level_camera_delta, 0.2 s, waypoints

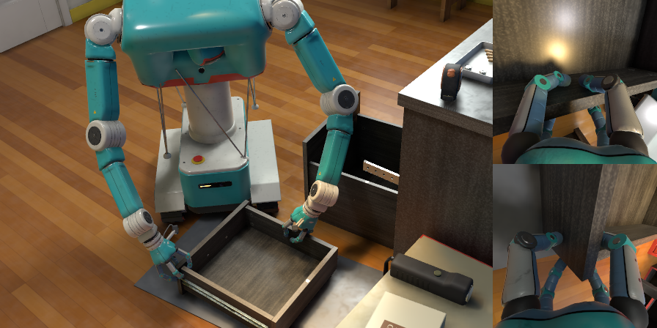R -327 1412 1332, 48 85 -19, 20 -32 -93, 30, tips 0 -30 121, 26 0 121, 0 13 119, -24 0 122. L 21 1427 1489, -50 86 10, -85 -46 -24, 35, tips 0 16 122, 17 0 123, 0 -32 123, -23 0 120. Camera 1508, -5 60 80, 100 9 0

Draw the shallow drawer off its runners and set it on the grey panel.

R499501501500500500532t500482501i518500502m500527504r482500501 L501500500500500500526t500522500i522500500m500485500r482500502
